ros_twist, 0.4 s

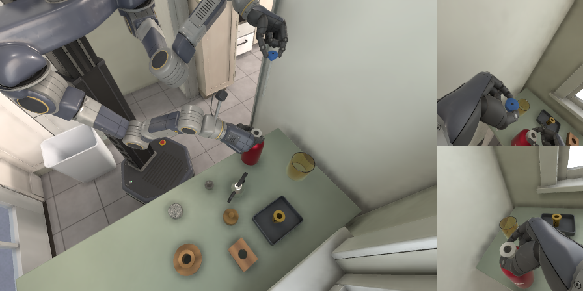R 633 60 174, 26 75 -60, 94 -34 -2, 17, tips 17 24 124, 16 68 125, 6 45 63, -11 43 56, -22 42 51. L 593 208 373, 43 -68 -60, -84 -54 0, 13, tips 15 -27 124, 15 -65 125, 6 -45 63, -10 -43 56, -22 -42 51. Camera 717 -346 736, -26 46 -85, 88 48 -1

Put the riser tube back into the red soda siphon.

right_twist: {linear: {x: 0.000, y: 0.000, z: 0.000}, angular: {x: 0.00, y: 0.00, z: 0.00}}
right_gripper: {position: 0.022}
right_thumb: {thumb_x: -0.003, thumb_y: -0.049, thumb_z: 0.011}
right_index: {index_x: -0.005, index_y: 0.050, index_z: 0.012}
right_middle: {middle_x: 0.000, middle_y: 0.000, middle_z: 0.000}
right_ring: {ring_x: 0.000, ring_y: 0.000, ring_z: 0.000}
right_little: {little_x: 0.000, little_y: 0.000, little_z: 0.000}
left_twist: {linear: {x: 0.000, y: 0.000, z: 0.000}, angular: {x: 0.00, y: 0.00, z: 0.00}}
left_gripper: {position: 0.000}
left_thumb: {thumb_x: 0.000, thumb_y: 0.000, thumb_z: 0.000}
left_index: {index_x: 0.000, index_y: 0.000, index_z: 0.000}
left_middle: {middle_x: 0.000, middle_y: 0.000, middle_z: 0.000}
left_ring: {ring_x: 0.000, ring_y: 0.000, ring_z: 0.000}
left_little: {little_x: 0.000, little_y: 0.000, little_z: 0.000}
